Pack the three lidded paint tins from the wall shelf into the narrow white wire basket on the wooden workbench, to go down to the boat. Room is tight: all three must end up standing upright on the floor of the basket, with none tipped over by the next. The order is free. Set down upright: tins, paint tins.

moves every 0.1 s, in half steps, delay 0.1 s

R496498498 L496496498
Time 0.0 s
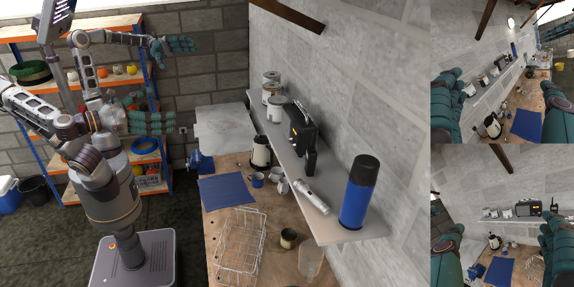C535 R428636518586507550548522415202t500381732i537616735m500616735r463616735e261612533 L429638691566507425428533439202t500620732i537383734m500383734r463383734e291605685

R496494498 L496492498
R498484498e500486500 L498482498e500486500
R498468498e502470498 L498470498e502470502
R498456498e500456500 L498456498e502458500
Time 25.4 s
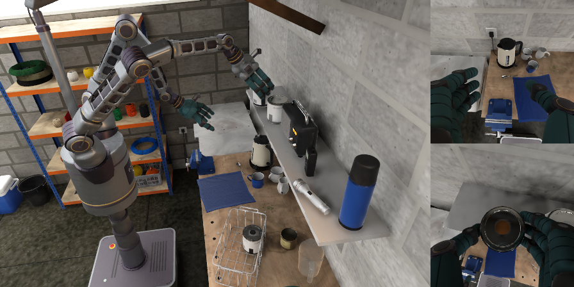C535 R546674630556581519533499406100t500436731i537556734m500564735r463555734e402599555 L470748677572568512516501401126t500578732i537425734m500424734r463424734e374584646

R402502454
R411510441499502506500
R422522428499504506500
R435530419499506506500
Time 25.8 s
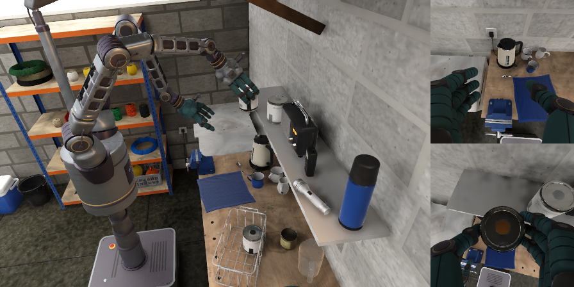C535 R526676621556580519532500405100t500436731i537556734m500564735r463555734e385584543 L470749677572568512516501401126t500578732i537425734m500424734r463424734e374584646

R447538414498506504500
R456544411498506504500
R465548413498506504500
R471548412498506504500
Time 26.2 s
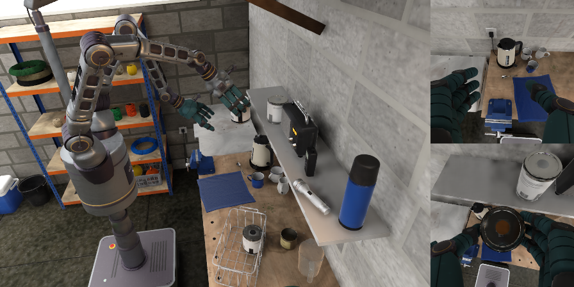C535 R515686604557581517528501404100t500436731i537556734m500564735r463555734e375579534 L470748677572569512516501401126t500578732i537425734m500424734r463424734e374584646

R474550410498506504500
R476550410498508502500
R478552409498508502500e504506476
R483552411498508502500e508508477
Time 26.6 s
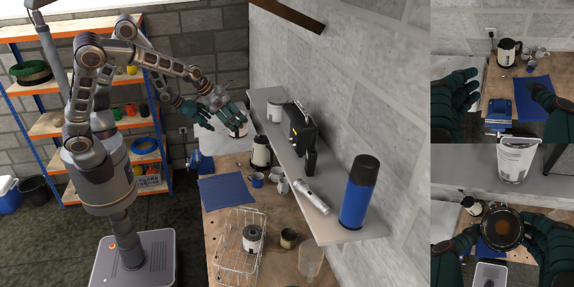C535 R510698585556581515524501403100t500436731i537556734m500564735r463555734e370577527 L470749677572569512516501401126t500578732i537425734m500424734r463424734e374584646

R485552411498508502500e512510481
R487554413498508500500e515512485
R489554413498506500500e517514487
R491556412498506500500e521516488
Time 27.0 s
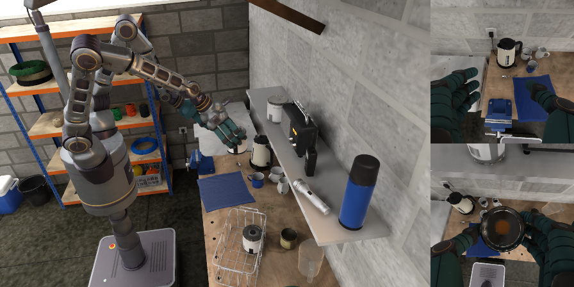C535 R508711566557582511519500402100t500436731i537556734m500564735r463555734e371578522 L470749677572569512516501401126t500578732i537425734m500424734r463424734e374584646

R491554412500508500500e525518490
R491554412500508500500
R490554410498508500500
R490554410498508500500
